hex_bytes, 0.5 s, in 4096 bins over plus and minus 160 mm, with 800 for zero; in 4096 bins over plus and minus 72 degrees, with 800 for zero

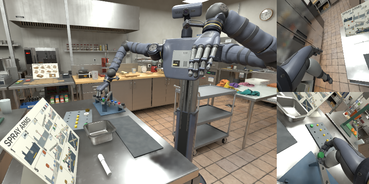R -277 364 1131, 1 100 0, -70 1 -72, 18, tips 13 29 124, 24 63 125, 7 61 125, -10 43 57, -22 42 51. L 205 64 518, 0 100 0, 60 0 80, 96, tips 15 12 123, 21 -106 124, 4 -106 125, -13 -107 122, -28 -104 102. Base. Camera 1392, 0 26 97, 100 -1 0

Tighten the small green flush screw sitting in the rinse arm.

7F580B8087FB800C3FF8A80F82A7F47FF7F27FD7FE7F27F68018037F4800800800800800800800800800000800800800800800800800800800800800800800800800800800800
